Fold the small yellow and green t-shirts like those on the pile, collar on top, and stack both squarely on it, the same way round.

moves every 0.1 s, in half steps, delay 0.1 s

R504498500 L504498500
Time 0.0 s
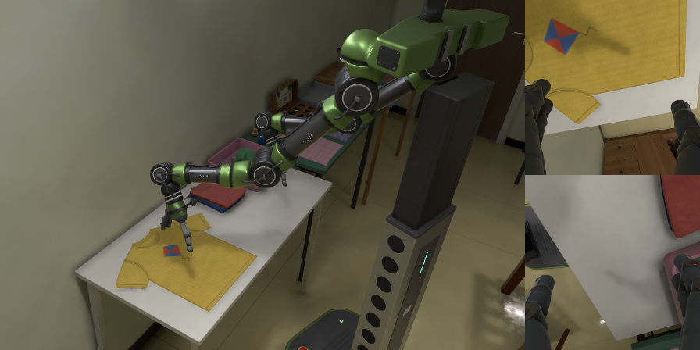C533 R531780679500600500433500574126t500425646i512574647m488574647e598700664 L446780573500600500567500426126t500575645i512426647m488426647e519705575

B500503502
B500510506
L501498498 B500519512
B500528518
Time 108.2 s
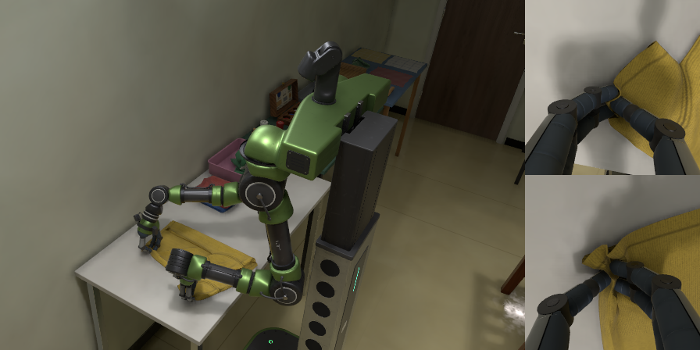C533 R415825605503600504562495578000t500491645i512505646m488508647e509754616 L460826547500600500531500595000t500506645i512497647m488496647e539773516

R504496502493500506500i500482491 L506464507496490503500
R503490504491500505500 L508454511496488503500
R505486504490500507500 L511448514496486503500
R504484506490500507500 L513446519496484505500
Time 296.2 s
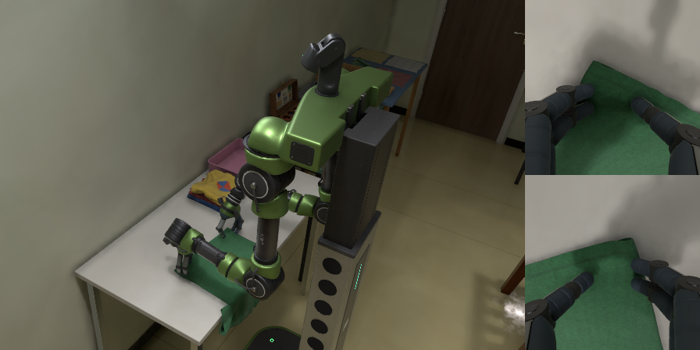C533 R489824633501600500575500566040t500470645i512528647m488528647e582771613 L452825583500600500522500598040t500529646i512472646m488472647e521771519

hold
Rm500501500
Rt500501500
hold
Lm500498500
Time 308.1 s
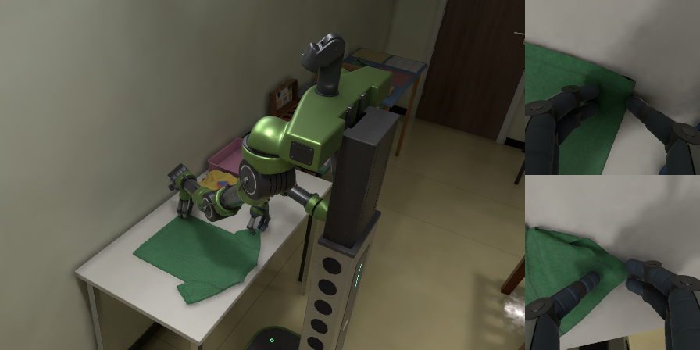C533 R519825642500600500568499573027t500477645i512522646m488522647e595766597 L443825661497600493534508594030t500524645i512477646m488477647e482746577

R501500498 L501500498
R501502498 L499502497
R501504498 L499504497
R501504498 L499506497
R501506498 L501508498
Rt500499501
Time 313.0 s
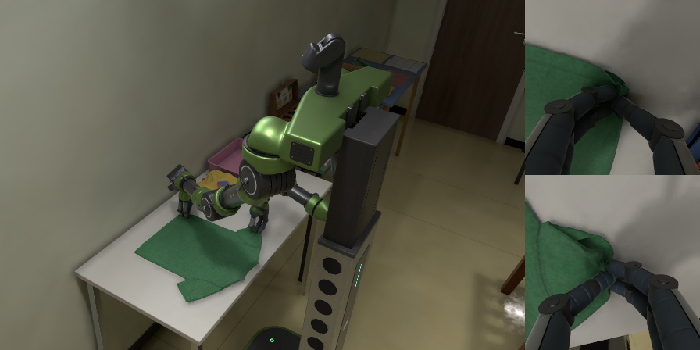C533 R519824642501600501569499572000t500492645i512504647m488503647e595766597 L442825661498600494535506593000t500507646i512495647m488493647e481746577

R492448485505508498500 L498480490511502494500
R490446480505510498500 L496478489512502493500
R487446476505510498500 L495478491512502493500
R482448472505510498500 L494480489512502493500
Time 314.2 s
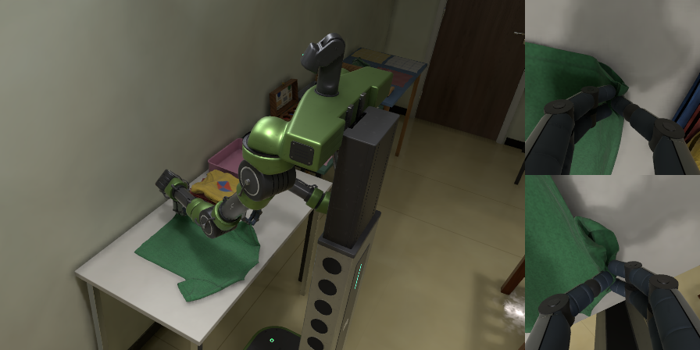C533 R510803628505600508579491561000t500492645i512504647m488503647e601766609 L440818656508599513536485592000t500507646i512495647m488493647e482754565

R471484449504508500500 L491492482511500494500
R469488448503506499500 L490494480511500494500
R470494446503504499500 L491496481510500493500
R470498446504502497500 L489496482509502495500
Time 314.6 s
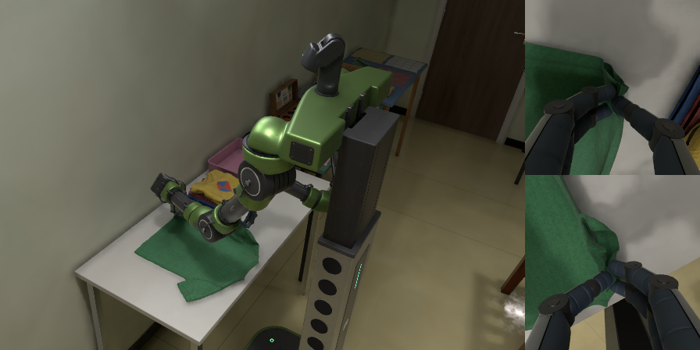C533 R505800619506599510581489557000t500492645i512504647m488503647e598767615 L438817654512597519536478591000t500507646i512495647m488493647e481756562

R472502447504502497500 L489498482509502495500
R471506449 L491500481511502494500
R471508449503500499500 L491502481511500494500
R471510449505500498500 L491502481511500494500
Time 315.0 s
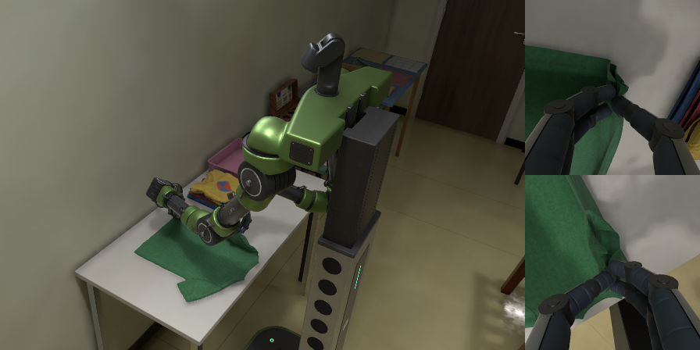C533 R499800611508599512582487556000t500492645i512504647m488503647e592769619 L436816651515596525536472589000t500507646i512495647m488493647e480756559

R471514449 L491502482511500494500
R473518450504500497500 L489504482511500494500
R472524452504500497500 L491506482511502494500
R475528455504500497500 L492508483510502493500
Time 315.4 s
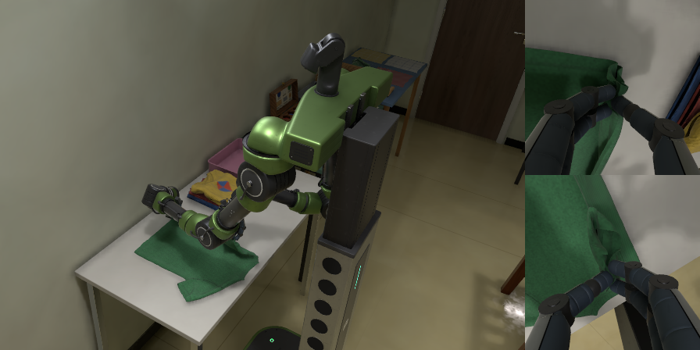C533 R494803603509598515582484556000t500492645i512504647m488503647e584770621 L434817648518593531535464587000t500507646i512495647m488493647e480757557

R476534458505500498500 L492510483510500493500
R478538461 L493510486511500494500
R481544465505500498500 L493512486512500493500
R485548471505500498500 L494514489514502493500
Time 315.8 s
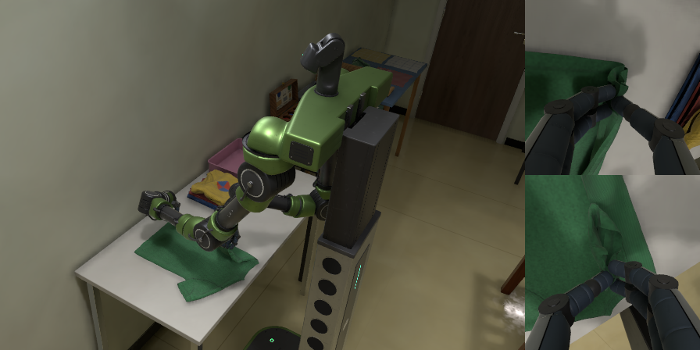C533 R490808595511598518581481555000t500492645i512504647m488503647e578771620 L433819646522591536534458584000t500507646i512495647m488493647e479758555

R487550476 L495514491514502493500
R491550482504500497500 L496514494511500494500
R493546486504500497500 L498512495511500494500
R495536491 L500510496
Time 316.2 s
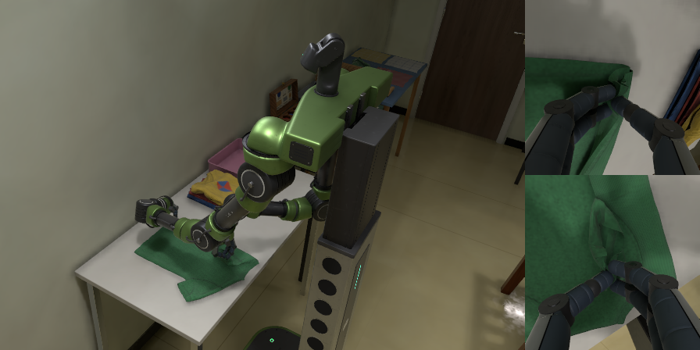C533 R487817591512597520581478554000t500492645i512504647m488503647e575771619 L432821644526586543532450580000t500507646i512495647m488493647e476757554

R498526495 L501508498506500496500
R501516498502500501500
hold
R503502499
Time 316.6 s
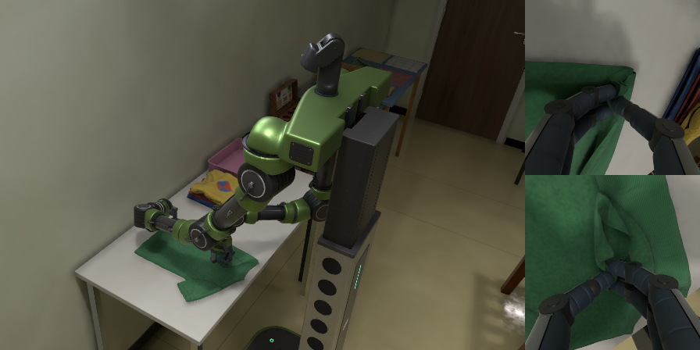C533 R486822590513597522581477554000t500493645i512504647m488503647e574771619 L432823644528584547531446578000t500507646i512495647m488493647e475756554

hold
hold
R504500500 L501498498
R508500502 L500498496
R513502506 L498498495
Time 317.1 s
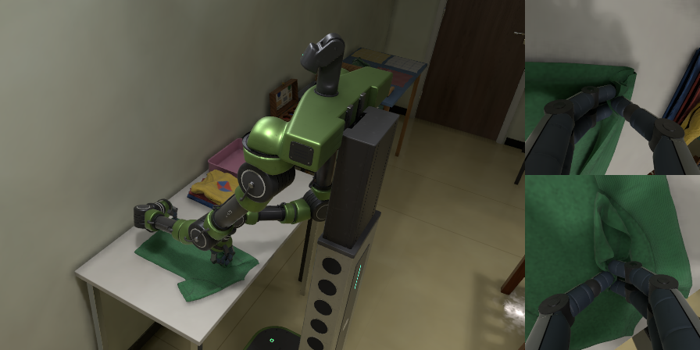C533 R487822590513597522581477554000t500493645i512504647m488503647e574771619 L432823644528584547531446578000t500507646i512495647m488493647e475756554

R518502508 L498498495
R522502510 L498498495502502501500
R522502510 L498498495
R518502508 L498498495
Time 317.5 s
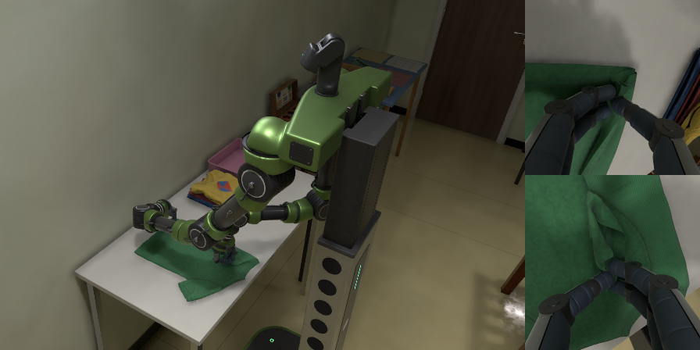C533 R489823592513597522581477554000t500493645i512504647m488503647e576771620 L431823643528584547532446578000t500507646i512495647m488493647e475756554

R515502507 L498498495
hold
hold
hold
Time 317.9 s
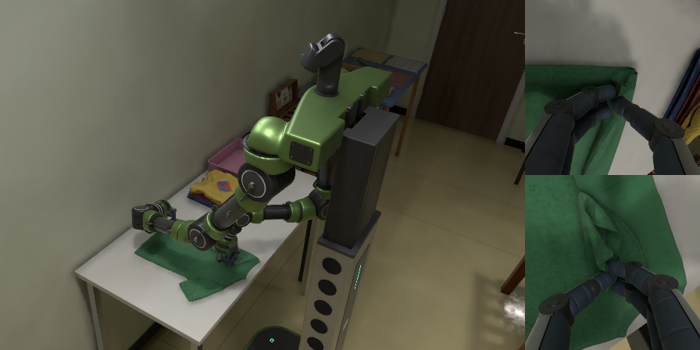C533 R491823593513597522581477554000t500493645i512504647m488503647e579771621 L430823642528584547532446578000t500507646i512495647m488493647e474756554

hold
hold
hold
R504500500
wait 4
R502494501
R504486502
R506476505497498501500
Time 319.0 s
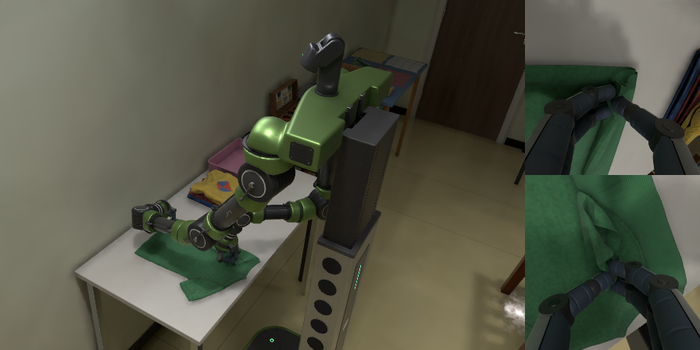C533 R492823593513597522581477554000t500493645i512504647m488503647e579771621 L430823642528584547532446578000t500507646i512495647m488493647e474756554

R507466508495498502500
R509458513494500504500
R511454518491500505500
R515454525491500505500
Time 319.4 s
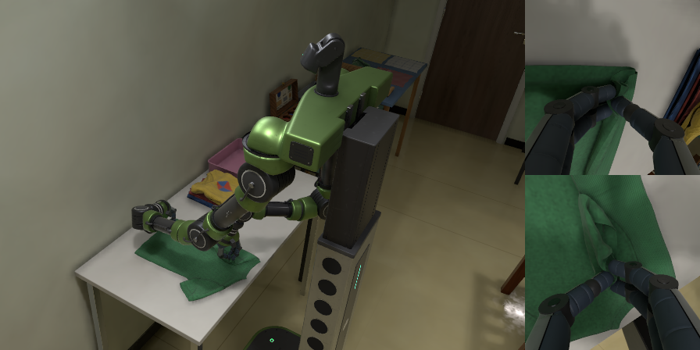C533 R493818594512597520581479555000t500493645i512504647m488503647e581771621 L430823642528584547532446578000t500507646i512495647m488493647e474756554

R520458529491500505500
R522462534491500505500
R524468538491498505500
R524472542491498505500
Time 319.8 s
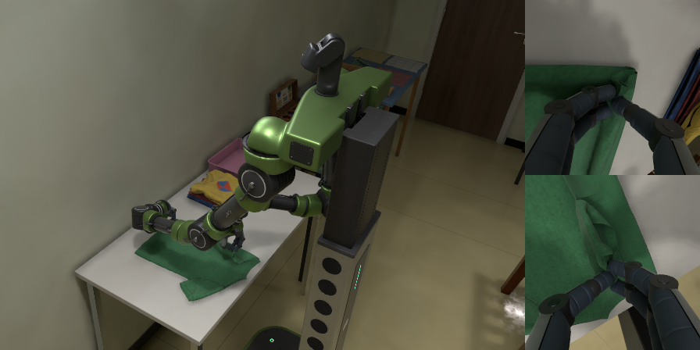C533 R495811599509598515581484556000t500493645i512504647m488503647e587770622 L430823642528584547532446578000t500507646i512495647m488493647e474756554

R525478545493498506500
R527484546493498506500
R527488546494498504500
R526494548494498504500
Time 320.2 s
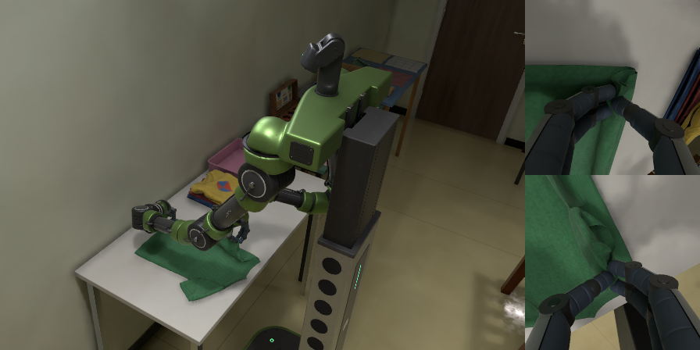C533 R499807606506599510581490558000t500493645i512504647m488503647e594769621 L430823642528584547532446578000t500507646i512495647m488493647e474756554

R526498548491498505500
R528502548491496505500
R529504547491496505500
R526508543494496504500
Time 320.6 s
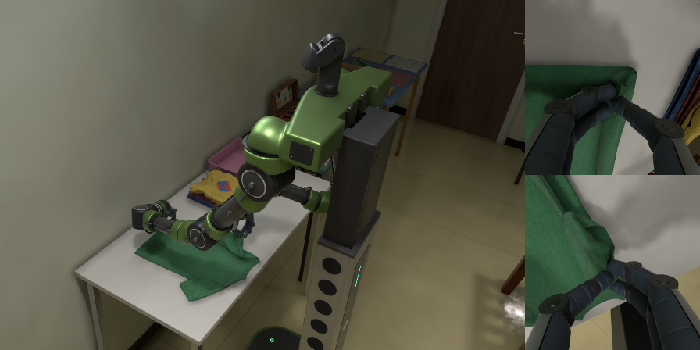C533 R503806614503600505580495559000t500493645i512504647m488503647e600767616 L430823642528584547532446578000t500507646i512495647m488493647e474756554

R522510539494498504500
R517510530496498503500
R512508521496498503500
R508504511
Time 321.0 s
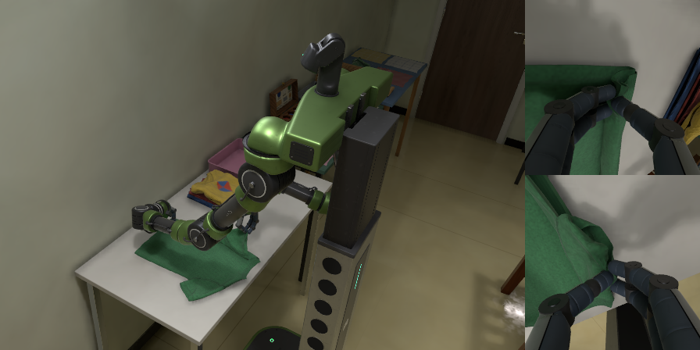C533 R507808621501600501579499561000t500493645i512504647m488503647e603765609 L430823642528584547532446578000t500507646i512495647m488493647e474756554

hold
hold
hold
R500498496503500499500
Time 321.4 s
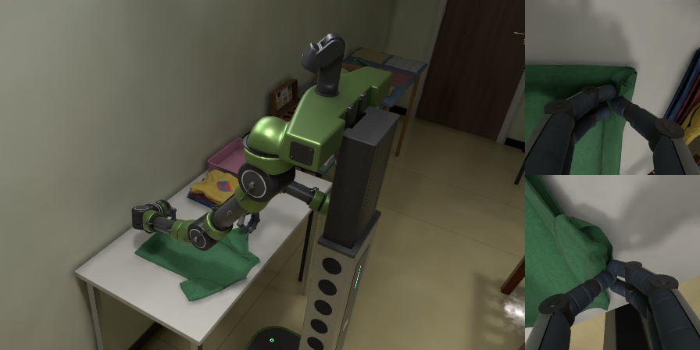C533 R508809623500600500579500561000t500493645i512504647m488503647e603765608 L430823642528584547532446578000t500507646i512495647m488493647e474756554

R496500489
R491500481503500499500
R490500473505500498500
R487500465506502496500
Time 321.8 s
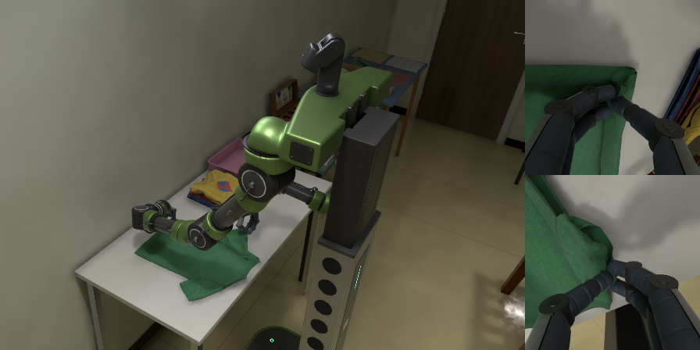C533 R507809621501600501579498561000t500493645i512504647m488503647e603765609 L430823642528584547532446578000t500507646i512495647m488493647e474756554

R483500461508502497500
R482500458508502497500
R481500456508502497500
R481502456508502497500
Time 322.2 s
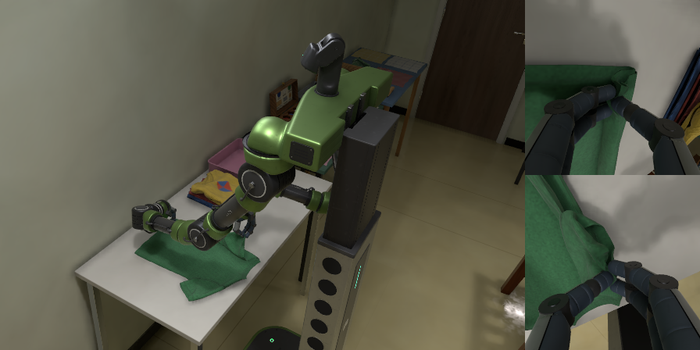C533 R504809615503600506579494560000t500493645i512504647m488503647e602766615 L430823643528584547532446578000t500507646i512495647m488493647e474756554

R481504456506504496500
R483508457507504494500
R482512458509504495500
R484516459509504495500
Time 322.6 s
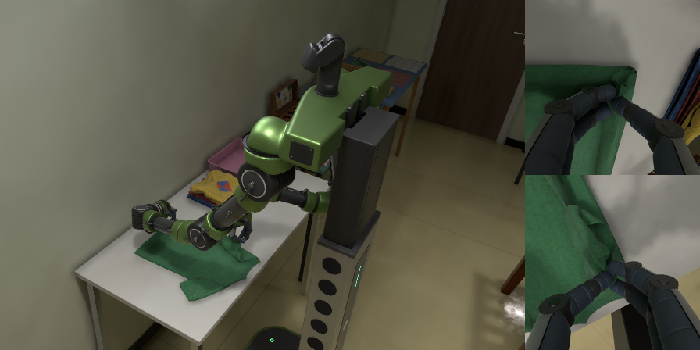C533 R501810608506599510580489558000t500493645i512504647m488503647e597768620 L430823643528584547532446578000t500507646i512495647m488493647e474756554

R483518461509504495500
R485522462509502495500
R484524464509502495500
R486526465509502495500
